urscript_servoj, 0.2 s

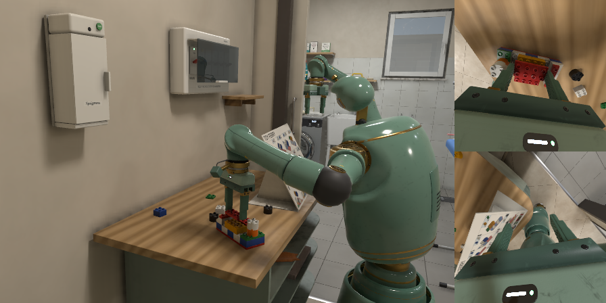R joints 165 50 -105 98 -112 152 19, 431 -273 1143, 0 0 -100, -49 -87 0, 77. L joints 108 104 -74 117 -130 130 33, 361 517 903, 0 1 -100, 92 -39 0, 63. Torso joints 157. Base. Camera -151 1340 1276, 54 -82 -20, -83 -56 2
servoj([2.8855, 0.8667, -1.8250, 1.7054, -1.9494, 2.6486, 0.3255]) # right
rq_move(76) # right
servoj([1.8795, 1.8188, -1.2998, 2.0356, -2.2765, 2.2689, 0.5745]) # left
rq_move(110) # left
set_torso([0.157])
set_base([0.000, 0.000, 0.0000])

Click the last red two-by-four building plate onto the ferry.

servoj([1.8816, 1.8306, -1.3498, 2.0491, -2.2508, 2.1977, 0.6191]) # left
rq_move(133) # left
